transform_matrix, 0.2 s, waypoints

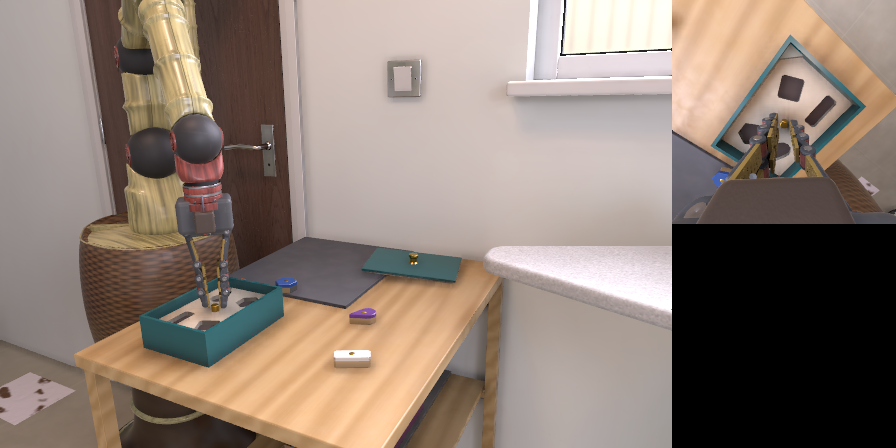R 433 -196 73, 0 1 -100, -67 -74 0, 18. Camera 1128 -768 436, -57 78 -27, 81 58 -3
matrix: 0.740 -0.673 -0.004 0.433 -0.673 -0.740 0.007 -0.196 -0.007 -0.003 -1.000 0.073; gripper: 0.018

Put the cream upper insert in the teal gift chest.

matrix: 0.766 -0.641 0.039 0.418 -0.642 -0.767 0.004 -0.176 0.028 -0.028 -0.999 0.105; gripper: 0.052
